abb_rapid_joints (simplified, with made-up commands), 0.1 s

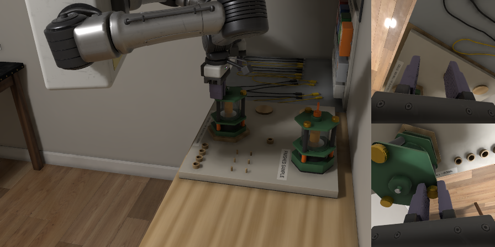R joints 99 5 -115 113 89 -64 126, 362 52 186, 0 0 -100, -35 -94 0, 17. L joints 68 69 -85 117 75 -79 -34, 424 352 153, 0 0 -100, 99 12 0, 42. Torso joints 529. Base. Camera 339 -1117 728, -6 87 -48, 100 4 -6
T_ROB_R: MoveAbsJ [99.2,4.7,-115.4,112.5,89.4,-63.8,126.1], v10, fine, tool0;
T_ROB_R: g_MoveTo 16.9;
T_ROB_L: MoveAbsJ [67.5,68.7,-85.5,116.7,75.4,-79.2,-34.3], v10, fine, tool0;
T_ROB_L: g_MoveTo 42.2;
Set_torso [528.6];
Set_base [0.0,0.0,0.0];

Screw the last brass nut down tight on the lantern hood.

T_ROB_R: MoveAbsJ [98.5,5.2,-114.7,112.2,89.2,-64.6,153.6], v30, fine, tool0;
T_ROB_R: g_MoveTo 11.1;
T_ROB_L: MoveAbsJ [67.6,68.7,-85.4,116.6,75.4,-79.2,-34.3], v10, fine, tool0;
Set_base [0.0,-0.1,0.0];
